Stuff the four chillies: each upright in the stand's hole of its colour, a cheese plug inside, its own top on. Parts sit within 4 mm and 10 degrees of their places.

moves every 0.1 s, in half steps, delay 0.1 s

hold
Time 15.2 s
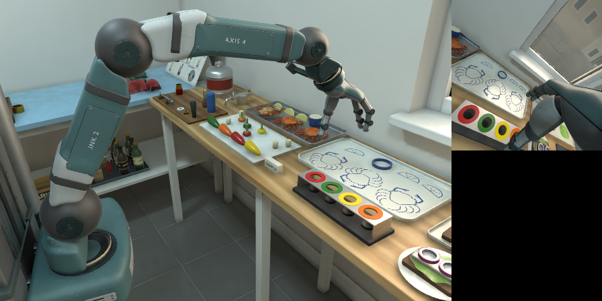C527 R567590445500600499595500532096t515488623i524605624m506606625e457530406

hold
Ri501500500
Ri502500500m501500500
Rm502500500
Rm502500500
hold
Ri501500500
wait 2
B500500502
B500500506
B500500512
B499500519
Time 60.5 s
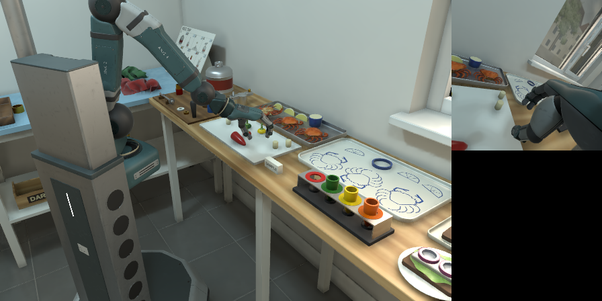C527 R522627522529594518595474483046t515516624i524577625m506577625e419521511

R474510553480468512500
R471508555480468512500
R471510555480466512500
R471510555481466510500
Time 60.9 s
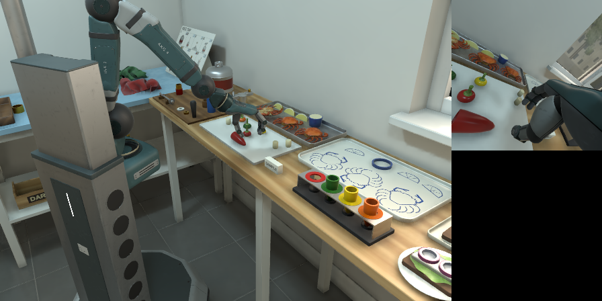C527 R516629532517598508598482508046t515516624i524577625m506577625e417521512

R471510555481466510500
R469510557483466508500
R467510557485468508500
R470508553487470507500
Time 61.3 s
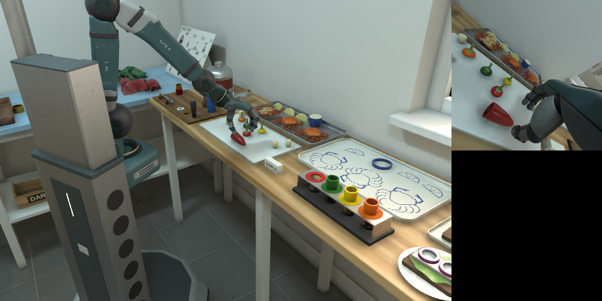C527 R509632543510599496593492536046t515516624i524577625m506577625e417521513

R477506542489476505500
R482504532492482503500
R490502519496490504500
hold
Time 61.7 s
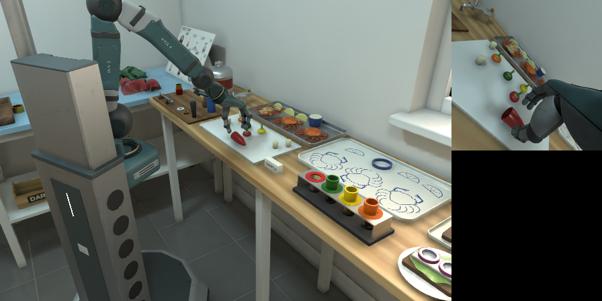C527 R505633550507599490586499551046t515516624i524577625m506577625e417521513

hold
hold
R500522502t500504500i500495500m500495500
R500542502
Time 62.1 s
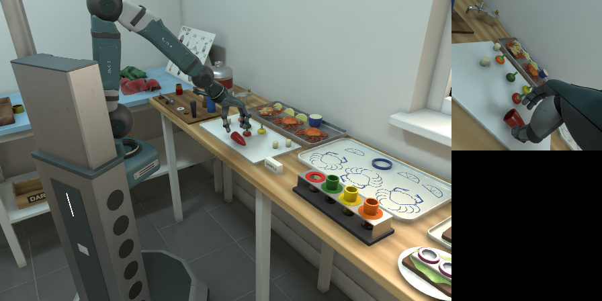C527 R504633551507599490586499551046t515516624i524577625m506577625e419521514

R500546500m500495500
R500530500t500504500i500496500m500495500
R500516500i500496500m500495500
Ri500496500m500495500
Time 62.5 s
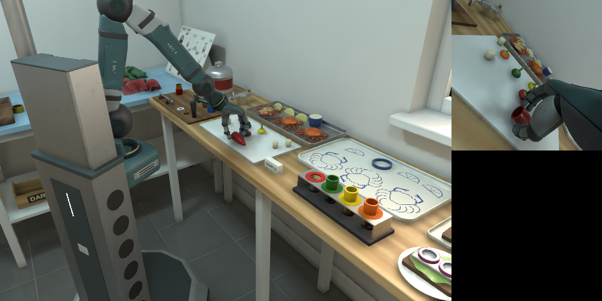C527 R504641551507599490586499551035t515521624i524571625m506570625e424522516

Rt500503500i500496500m500495500
Ri500496500m500498500
Rt500499500i500495500m500501500
Rt500502500i500499500m500498499
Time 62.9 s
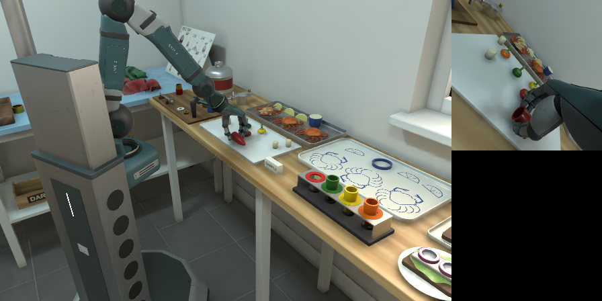C527 R504641551507599490586499551030t515522624i524567625m506567626e424522516

Rt500506499i500499499m500497499
hold
R500496500i500498499m500497499
R500492500
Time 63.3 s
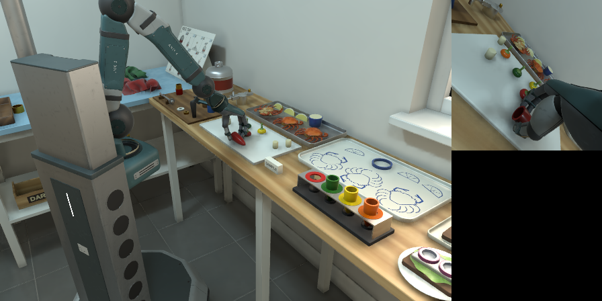C527 R504641551507599490586499551029t515523624i524567625m506566625e424522516

R503478494504506498500
R508464487506512499500
R515458474510520497500
R525462461515528496500
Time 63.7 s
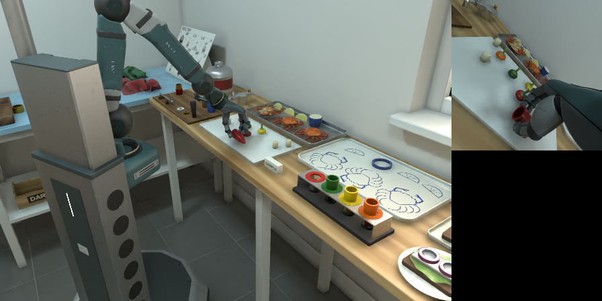C527 R505637550507599492588498548029t515523624i524567625m506566625e421522515

R528468451517534496500
R530472447519536494500
R530476447519536494500
R530480447519534494500
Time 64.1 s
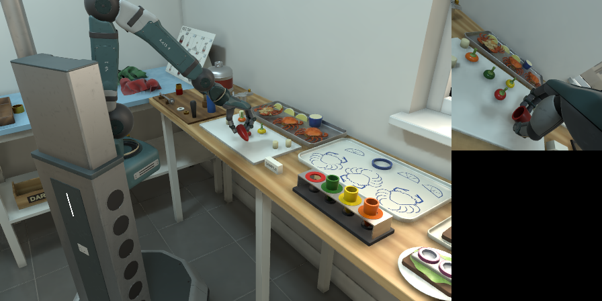C527 R510630542509600502596490527029t515523624i524567625m506566625e416521512

R530482447519534492500
R528484447519534492500
R528486447521534492500
R528486447521534490500
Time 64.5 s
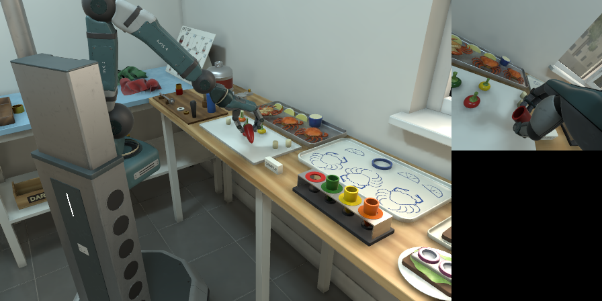C527 R517626531517597515599483498029t515523624i524567625m506566625e415521511

R526486447521532490500
R526488447521532490500
R528488449522530488500
R528490449522530486500
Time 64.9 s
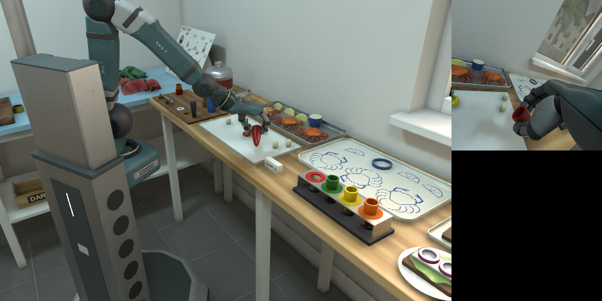C527 R522623522526594524595480475029t515523624i524567625m506566625e416521511

R526490447522530486500
R526490447524530487500
R528490447524530487500
R528492447524528487500
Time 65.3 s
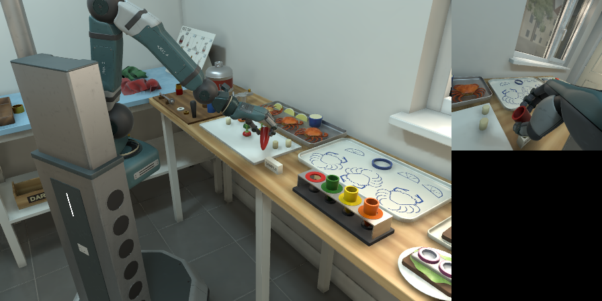C527 R529620511542585532583478449029t515523624i524567625m506566625e421522510

R528492447524528485500
R529492445524528483500
R529494443524526483500
R529496443524526483500
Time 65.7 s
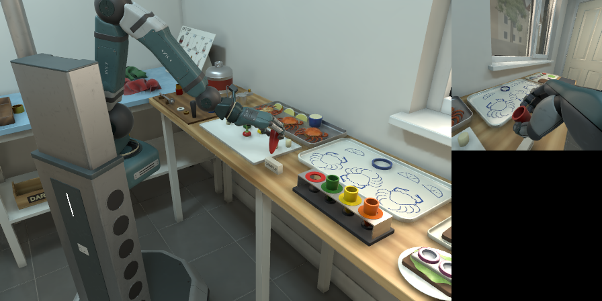C527 R536618501558573537569480431029t515523624i524567625m506566625e427523508

R531496443526524481500
R531496441526524481500
R533496440526524481500
R534498438527522479500
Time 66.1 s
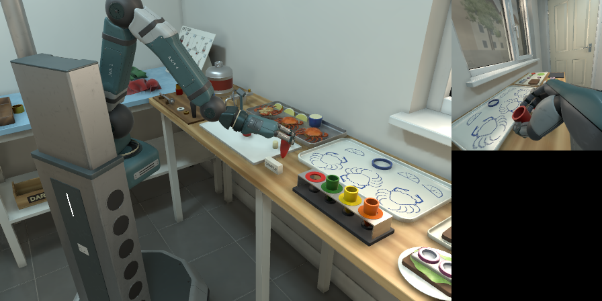C527 R543617490573558537554487417029t515523624i524567625m506566625e435525504

R538500434525522479500
R538502432525520479500t501505499i499498500
R538506432525520479500
R536508434522518481500
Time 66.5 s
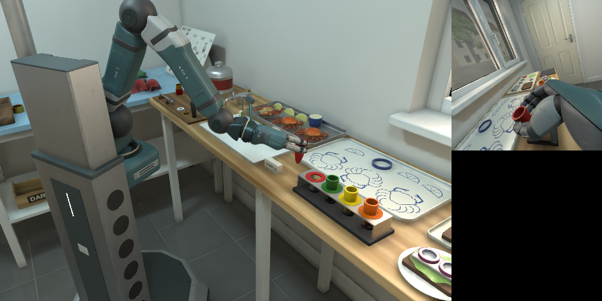C527 R550616478584541535541495409029t515523624i524567625m506566625e443528500

R531512445518514484500
R521512458514510488500
R511508477
R503502490
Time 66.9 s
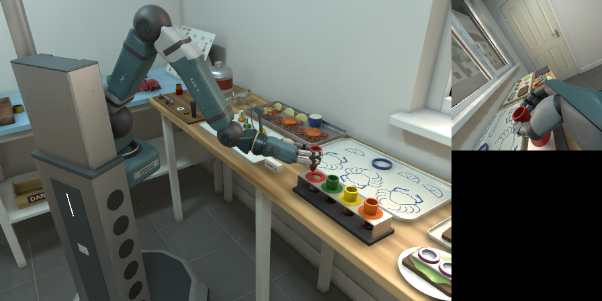C527 R558618467592526531531504405029t516523624i523567625m506566625e453534495

hold
hold
R498526498498500498500
R498548496
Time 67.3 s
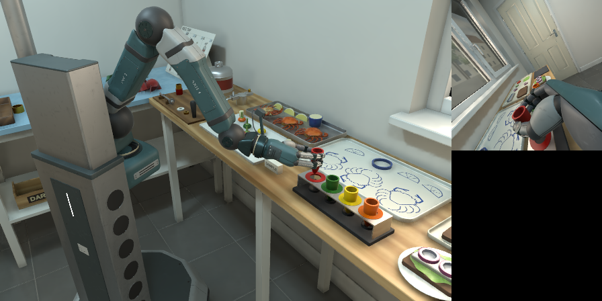C527 R558618466592525530530503405029t516523624i523567625m506566625e454535494

R500556496498500498500
R500546498
R498534500
R500522500
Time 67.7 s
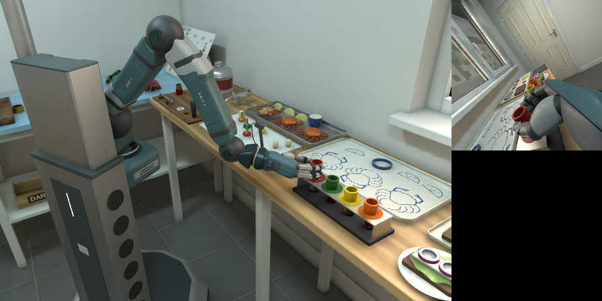C527 R558629466592524530530502405029t516523624i523567625m506566625e461541491

R500512500
R500504500
hold
hold
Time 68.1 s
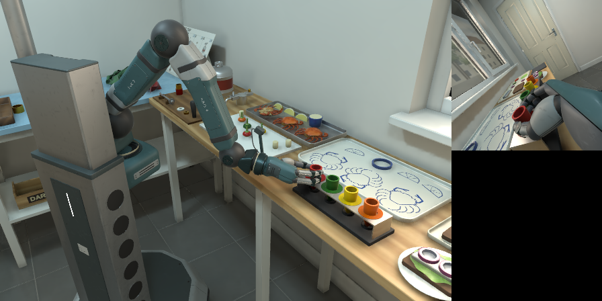C527 R558631466592524530530502405029t516523624i523567625m506566625e462542491

R500498500t500502500i500499500m500498500
Rt499500500i500499500m500499500
R500498500t500498500i500502500m500502500
R500498500t500496500i500505500m500505500
R500494500
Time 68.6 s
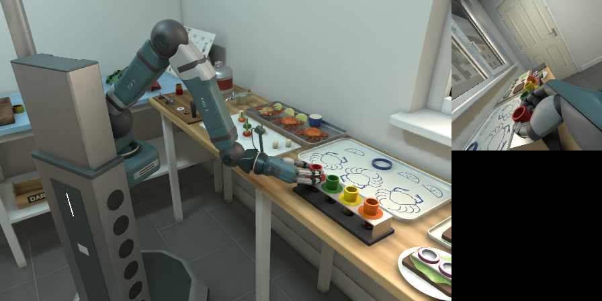C527 R558631466592524530530502405031t516521624i523568625m506567625e462542491

R500486500i500505500m500506500
R497466506498498504500t499500500
R492446515493496507500i500502500
R479438542486490512500
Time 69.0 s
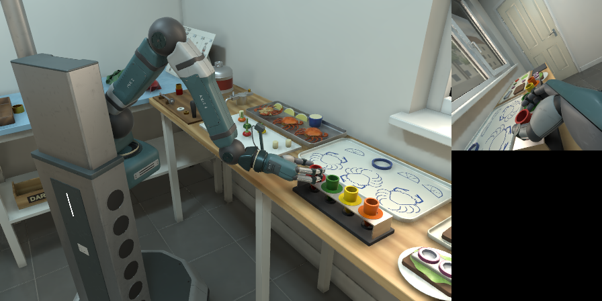C527 R557626466592526530531501405040t515519624i523574625m506573625e457537493

R468442569482484518500
R459458588479480522500
R457472594477476521500
R459486594478474519500
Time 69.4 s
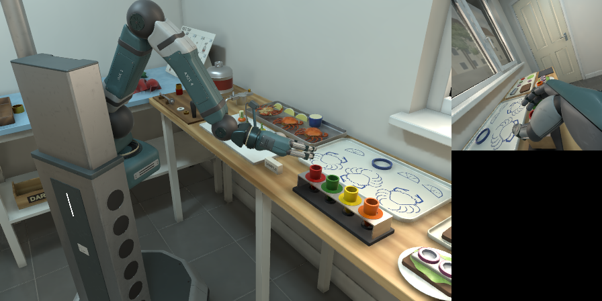C527 R550616480584541536542494409040t515519624i524574626m506574625e441527502

R461494592478474519500
R463500590478472519500
R463502588478472519500
R466502585478472518500
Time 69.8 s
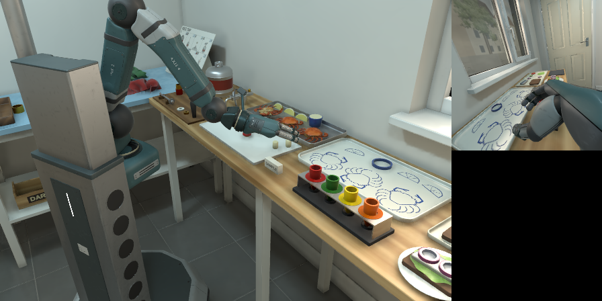C527 R541616498570559542559487420040t515519624i524574626m506574625e430523507

R466504583478470516500
R468506581478470516500
R469506577478470514500
R469508577478470514500
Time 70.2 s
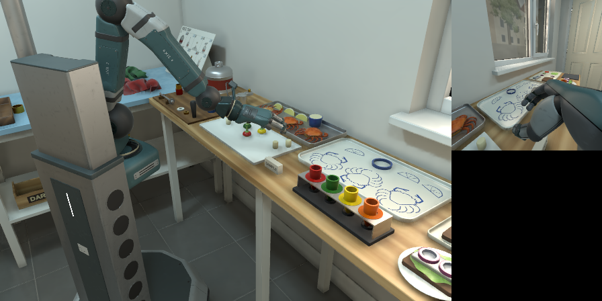C527 R535617512555571544573483434040t515519624i524574626m506574625e424522510

R469510575478468514500
R471508575478468512500
R471508573479468510500
R469510573479468510500
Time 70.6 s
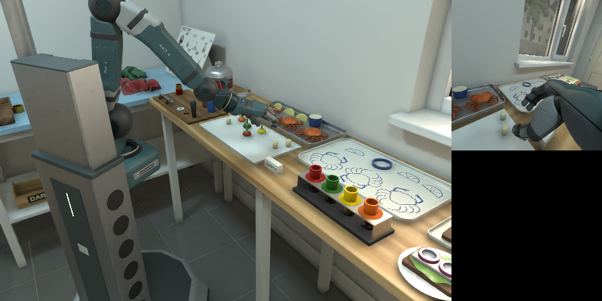C527 R528619527539582541587481455040t515519624i524574626m506574625e419521511

R469512573481468510500
R471512573481468510500
R471512571481466508500
R471512571479466508500
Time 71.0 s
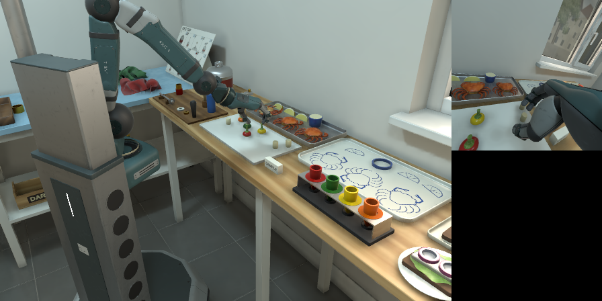C527 R521622542523591535597483482040t515519624i524574626m506574625e417521512

R469512571481466506500
R469512573481466506500
R469512573481466506500
R469512573483466504500
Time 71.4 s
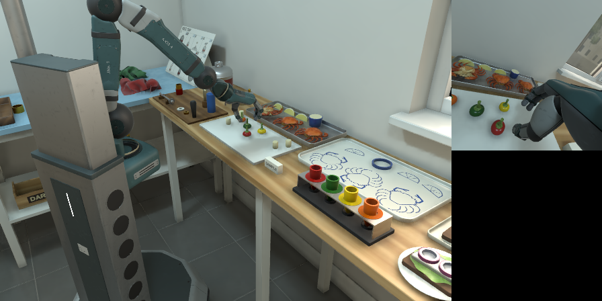C527 R515625554513595527599485505040t515519624i524574626m506574625e418521513

R467514573483466504500
R465516574483464504500
R467516575484464502500
R465514576484464502500
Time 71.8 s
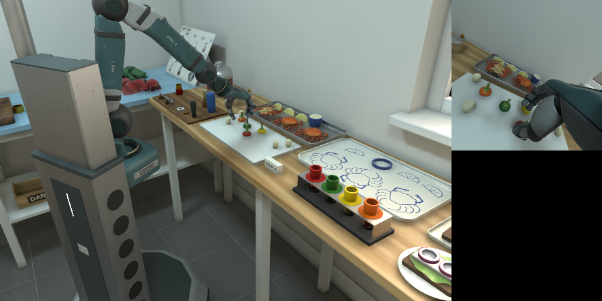C527 R508629570504599515594492534040t515519624i524574626m506574625e422522517

R465514576486464502500
R463514574486466500500
R466514568488470501500
R471510557492476501500
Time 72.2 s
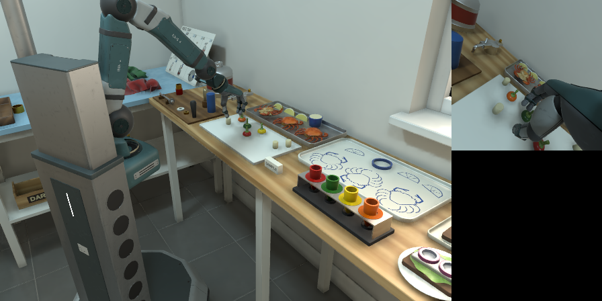C527 R501631584501600504582497557040t515519624i524574626m506574625e425523523

R479506544494482501500
R487502525
R495500511500496500500
hold
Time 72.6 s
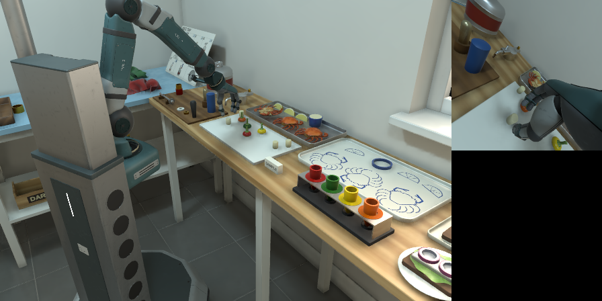C527 R497633591500600500576500565040t515519624i524574626m506574625e426524525

hold
R498520500t500505500i500495500m500495500
R498538500
R500540500i500495500m500495500
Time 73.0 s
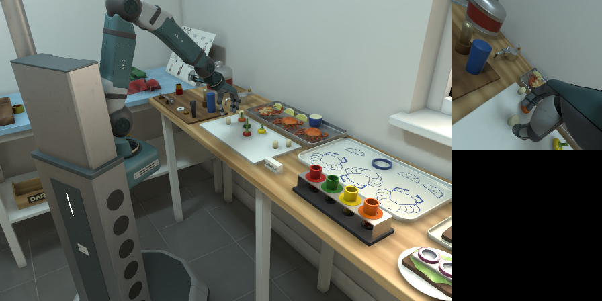C527 R497634591500600500576500565038t515520624i524573626m506573625e427524526

R500528500t500504500i500494500m500495500
R500514498i500495500m500495500
Rt500503500i500494500m500495500
R500500500t500503500i500494500m500495500
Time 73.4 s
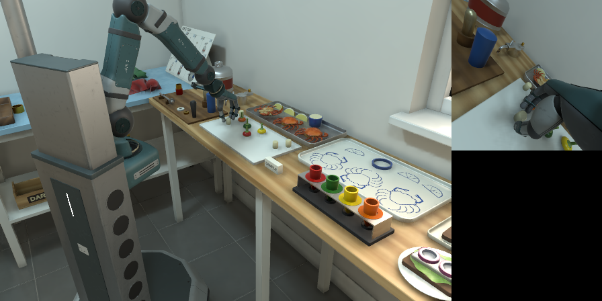C527 R497640591500600500576500565026t515525624i524566626m506566625e430525528

Rt500504500i500494500m500495500
Rt500504500i500494500m500495500
Rt500504500i500494500m500495500
Rt500499500i500497500m500499500
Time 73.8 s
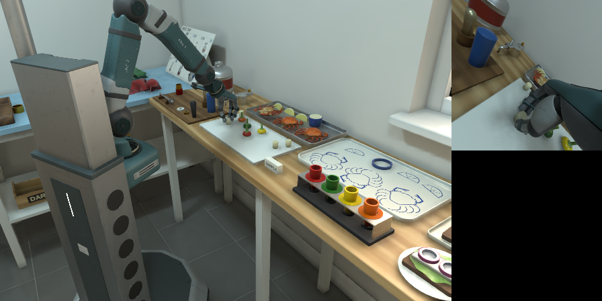C527 R497640591500600500576500565016t515529624i524559626m506561626e430525528

Rt500503499i500498499m500499499
hold
Rt500506499i500498499m500497499
hold
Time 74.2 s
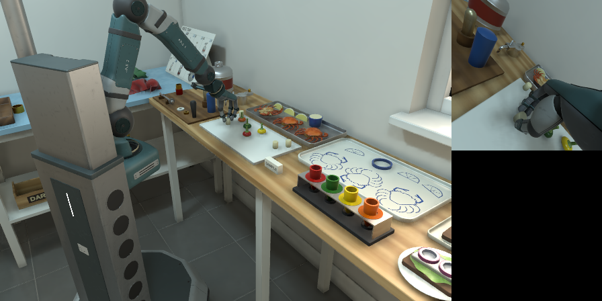C527 R497640591500600500576500565015t515529624i524557626m506559625e430525528

hold
R500496500
R502492498
R505476491500502500500
